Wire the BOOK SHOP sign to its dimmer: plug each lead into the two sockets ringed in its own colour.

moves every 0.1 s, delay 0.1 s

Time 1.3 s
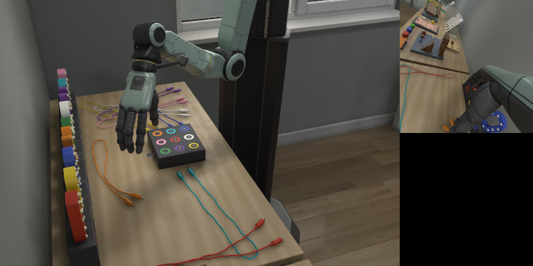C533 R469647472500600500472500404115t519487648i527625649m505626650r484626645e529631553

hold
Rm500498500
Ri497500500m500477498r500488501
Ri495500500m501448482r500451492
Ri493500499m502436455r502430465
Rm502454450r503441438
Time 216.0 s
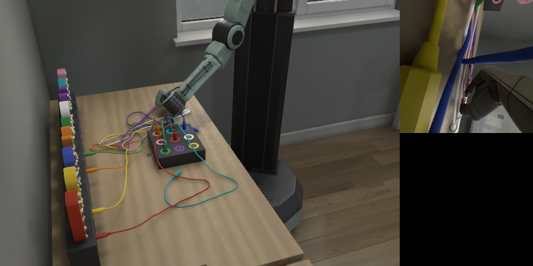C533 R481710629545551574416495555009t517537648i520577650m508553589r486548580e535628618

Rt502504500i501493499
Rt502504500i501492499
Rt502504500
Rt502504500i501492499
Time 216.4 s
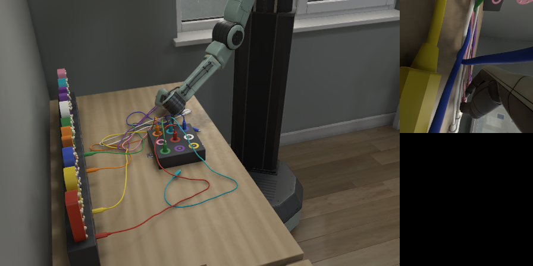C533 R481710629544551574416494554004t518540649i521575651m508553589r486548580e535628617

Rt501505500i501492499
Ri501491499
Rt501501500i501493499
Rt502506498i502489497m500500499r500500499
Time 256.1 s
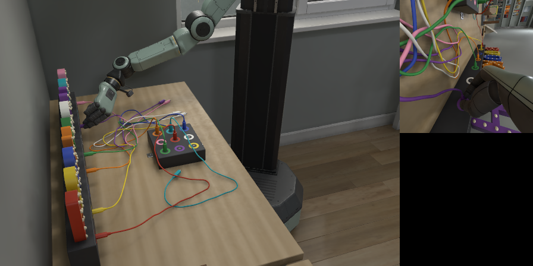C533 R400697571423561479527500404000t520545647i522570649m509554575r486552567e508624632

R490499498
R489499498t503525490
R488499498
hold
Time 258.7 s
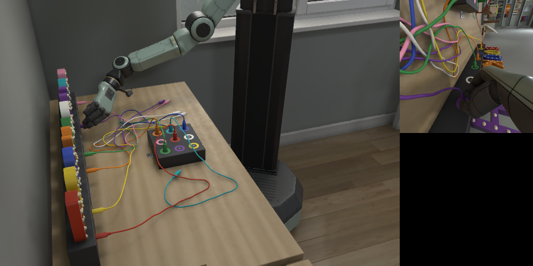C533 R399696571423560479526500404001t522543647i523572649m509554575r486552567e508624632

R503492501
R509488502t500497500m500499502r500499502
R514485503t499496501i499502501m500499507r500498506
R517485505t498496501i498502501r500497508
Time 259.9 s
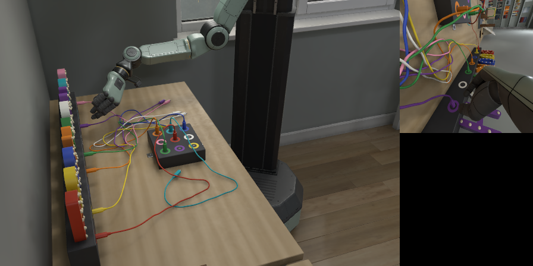C533 R408687573423560479526500403009t520536648i521577650m508552589r486548579e523634636

hold
R500493500
R501486501500501500500
R506481506499504500500
R511480511498508499500
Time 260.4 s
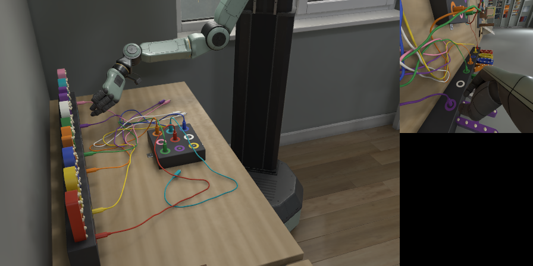C533 R408683574423560480525500403009t520536648i521577650m508552590r486548579e524635636

R516481516498513499500
R519482518498517499500
R519484518497518499500
R518486517497518499500
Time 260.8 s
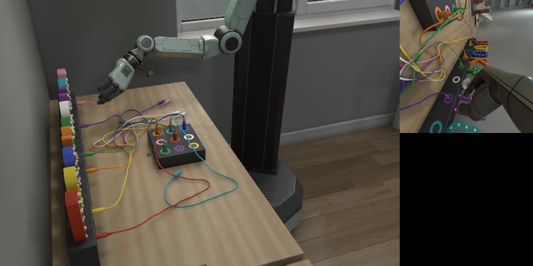C533 R416675581421561494504496400009t520536648i521577650m508552590r486548579e537641639

R517489517497519499500
R516491517497519499500
R516492516497518499500
R516493516497518499500
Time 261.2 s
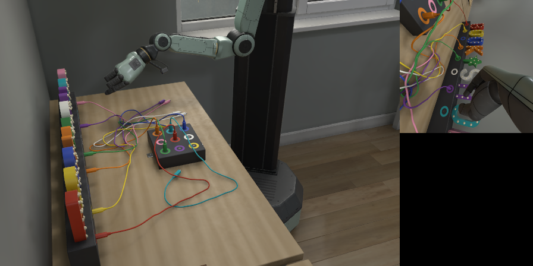C533 R423670590423563513476492403009t520536648i521577650m508552590r486548579e550644641

R515495515497519499500
R514496515497519499500
R514497515497519499500
R514496515497519499500
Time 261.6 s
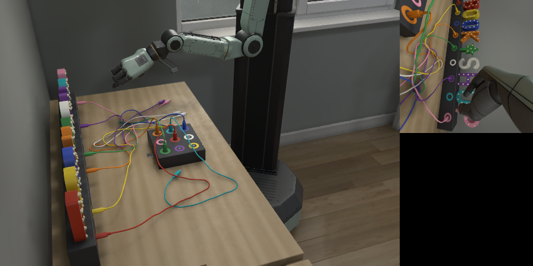C533 R430668597431565530450487414009t520536648i521577650m508552590r486548579e558646643

R513497515497519498500
R513498516497519498500
R513499516498519498500
R513499515498518499500
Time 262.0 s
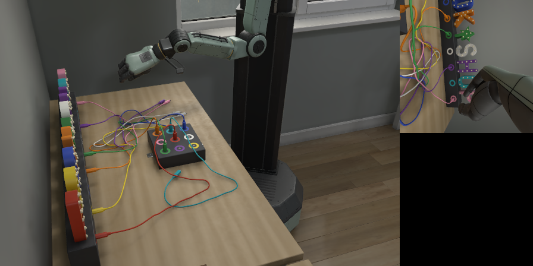C533 R437667605443569545428485432009t520536648i521577650m508552590r486548579e562646644

R512500515497518499500
R512500515497519498500
R512500515498519498500
R512500515498519498500
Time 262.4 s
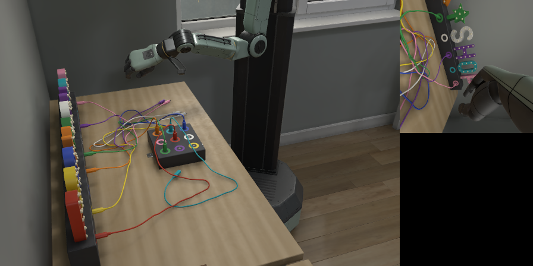C533 R443666612458572555412483455009t520536648i521577650m508552590r486548579e563646644

R512501516497519498500
R512502516497518498500
R512503516497518498500
R512504516497519498500
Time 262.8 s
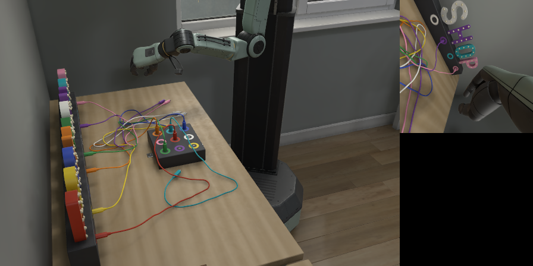C533 R450667619476576561403484482009t520536648i521577650m508552590r486548579e561646642

R512506517498519498500
R512508517498518497500
R512510517497518497500
R511513516497519498500
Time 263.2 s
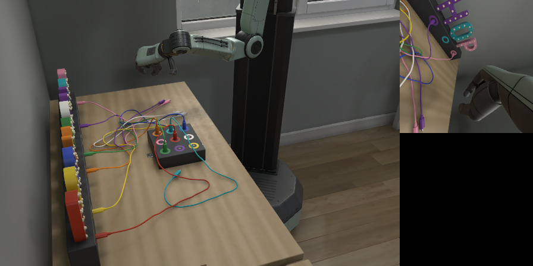C533 R456670627496579561401486511009t520536648i521577650m508552590r486548579e558646640

R510516515497519498500
R509519513497518498500
R506523511498518498500
R504527509498518498500
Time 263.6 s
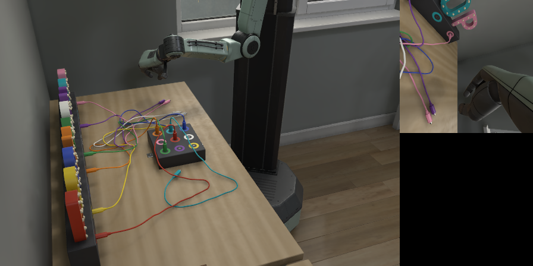C533 R461678633514582556408490538009t520536648i521577650m508552590r486548579e555645638

R503530507497518499500
R502531506497518499500
R502530506497515499500
R502526504498511499500
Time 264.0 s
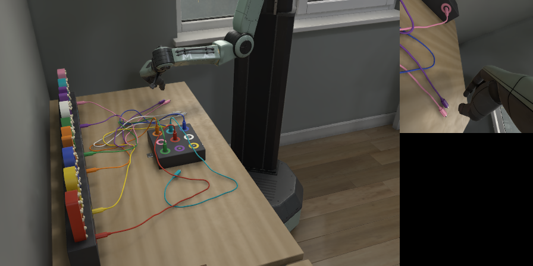C533 R463691636530583546422493562009t520536648i521577650m508552590r486548579e548643636

R501519502
R500513500499501500500
R500507500
R500503500
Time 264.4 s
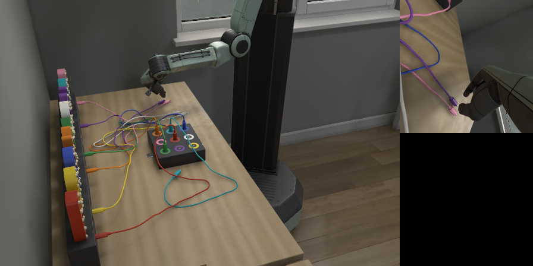C533 R464699636534584543427495568009t520536648i521577650m508552590r486548579e544642634

hold
hold
hold
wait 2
R498503500504500497500
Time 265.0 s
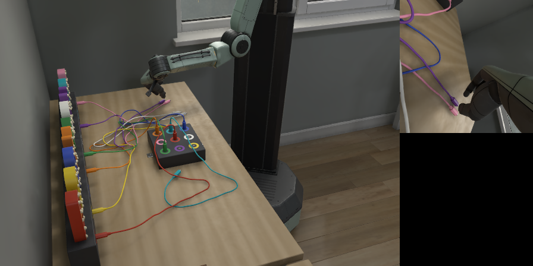C533 R464700636534584543427495568009t520536648i521577650m508552590r486548579e544642635

R496506499507499494500
R494508498509498492500
R495510498511498491500
R496511499511498491500
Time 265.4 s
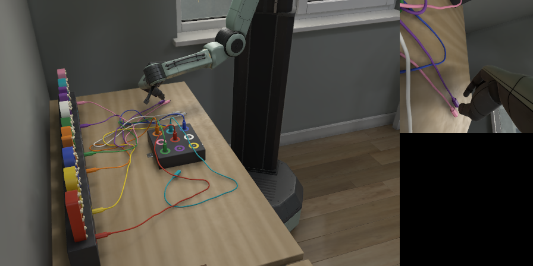C533 R462702637541575552425495566009t520536648i521577650m508552590r486548579e539640631

R497510499510498492500
R497509499509498493500
R498508499507499495500
R500506499503499497500
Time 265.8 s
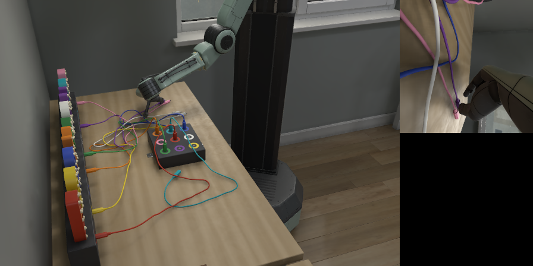C533 R461706637548560564423494563009t520536648i521577650m508552590r486548579e527634623

R500505500
R499503502
R498502503
R497503505t500499500
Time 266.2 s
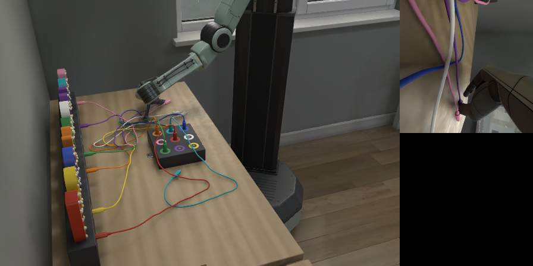C533 R461708637548558565422495563009t519536648i521577650m508552590r486548579e524631621

R497503506
R499503505t501500501
R501503504
R501503502
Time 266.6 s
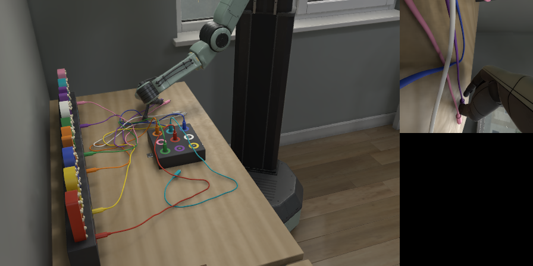C533 R460709639548559565422495563010t519535649i521577650m508552590r486548579e523631622

R502504500t501500500
hold
hold
Rt504499500
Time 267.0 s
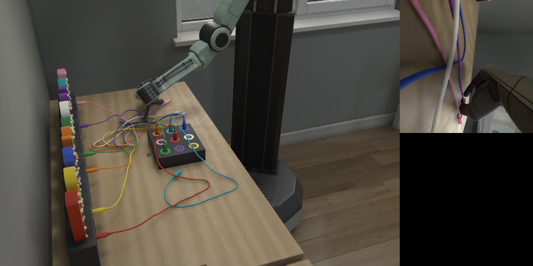C533 R460709639548559565422495563010t517536649i521577650m508552590r486548579e523631621

hold
hold
Rt505499500
Rt504501500i500498500
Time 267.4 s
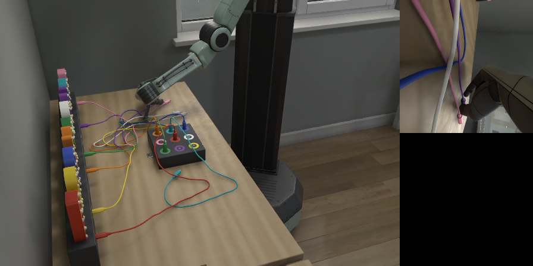C533 R460709639548559565422495562010t517536648i521577650m508552590r486548579e523631621

Rt503504500i501495500
hold
Ri501494500
Rt502504500i501492499
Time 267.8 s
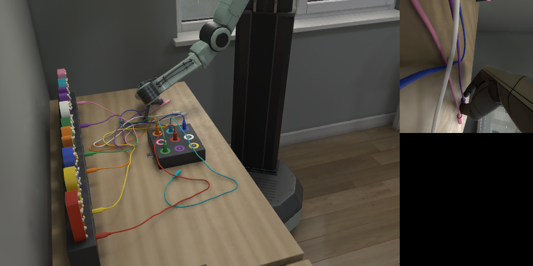C533 R460709639548559565422494562007t518538648i521576651m508552590r486548579e523631621

Rt502504500i501492499
Rt502504500i502491499
Rt501504500i501491499
Rt501504500i501490499
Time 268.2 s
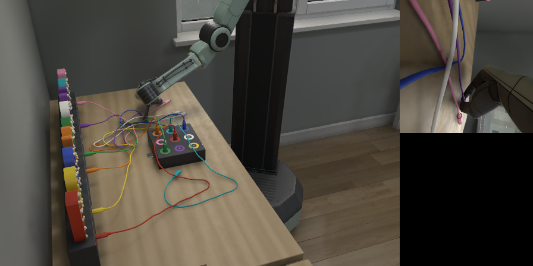C533 R460709639548559565422494562002t518541649i521573652m508552590r486548579e523631621

Rt501500500i501489498
Rt502504499i502489497m500500499
Rt502510496i503484494m500500496r500500497
Rt503516495i504480493r500500496
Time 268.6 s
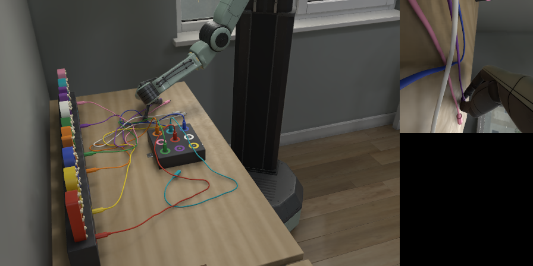C533 R460709639548559565422494562000t518542649i521571652m508552589r486548579e523631621

Rm500500496
Rm500500496r500500497
R502502500i503479493m500500496r500500497
R501499500m500500496r500501497
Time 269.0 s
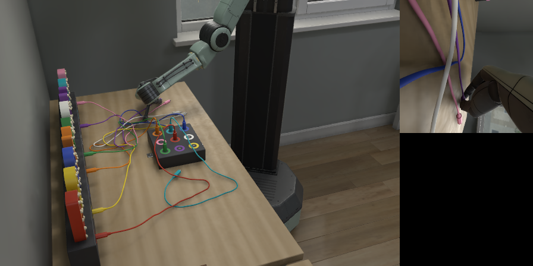C533 R460709639548559565422494562000t519544648i522571652m508552583r486549575e523631621

R501496500m500500496r500501497
R501492500t501512496i503484494m500500496r500501497
R501491501t501508498i502489496m500500497r500501497
R500493501t501506498i502491497m500501497r500501497
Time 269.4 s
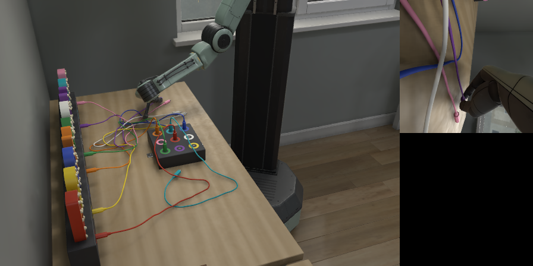C533 R460707639548559565422495562000t519542649i522569651m508553578r486550571e525633623

R500496500t501508498r500501498
Rm500501499r500501499
hold
hold
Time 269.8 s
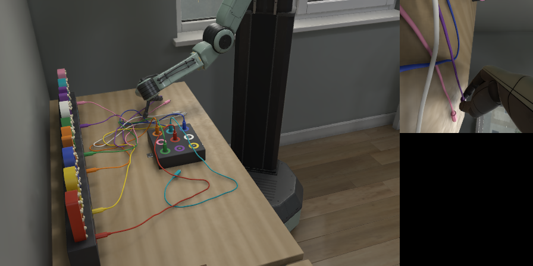C533 R461705639548559565422495562001t519541649i522569651m508554576r486551568e526633623

R500492500
R500485500
R500479500499500501500
R501475499499501503500
